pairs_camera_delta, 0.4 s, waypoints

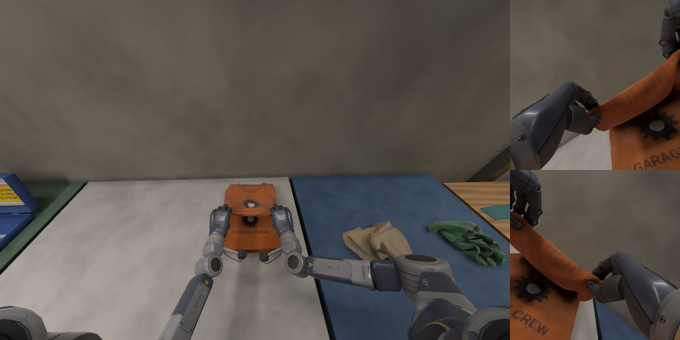R 80 192 745, -11 -1 99, -18 -98 -3, 1, tips 21 43 122, 21 61 126, 4 58 125, -12 53 122, -28 55 109. L -114 193 744, 6 -2 100, -4 100 2, 3, tips 14 -42 122, 21 -59 125, 4 -60 125, -13 -55 122, -27 -56 109. Base. Head 0 42. Camera 1590, 0 -74 -67

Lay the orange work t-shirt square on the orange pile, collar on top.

R: position x=+1 y=+67 z=+3 rotation rx=-1.0 ry=+0.4 rz=-0.3 grip=-1 thumb thumb_x=-2 thumb_y=+18 thumb_z=-8 index index_x=-1 index_y=-16 index_z=-5 middle middle_x=+0 middle_y=-7 middle_z=-3 ring ring_x=+0 ring_y=+0 ring_z=+0 little little_x=+0 little_y=+0 little_z=+0 | L: position x=+0 y=+67 z=+3 rotation rx=-1.1 ry=+0.4 rz=-0.3 grip=-3 thumb thumb_x=+3 thumb_y=-17 thumb_z=-7 index index_x=-1 index_y=+14 index_z=-6 middle middle_x=+0 middle_y=+7 middle_z=-3 ring ring_x=+0 ring_y=+2 ring_z=-1 little little_x=+0 little_y=+0 little_z=+0 | base forward=+0 left=+0 turn_left=+0.0
